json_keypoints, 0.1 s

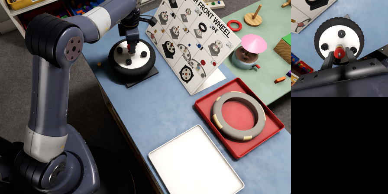R 518 296 135, -1 0 -100, -31 -95 0, 42. Base. Camera 249 -266 843, 24 41 -88, 86 -51 0
{"arm": {"points": [519.4, 296.3, 255.0, 528.0, 325.4, 134.8, 508.5, 266.8, 135.1]}, "base": [0.0, 0.0, 0.000]}

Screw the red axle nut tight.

{"arm": {"points": [518.8, 297.0, 255.0, 519.5, 309.0, 135.0, 516.7, 284.7, 135.1]}, "base": [0.0, 0.1, 0.000]}
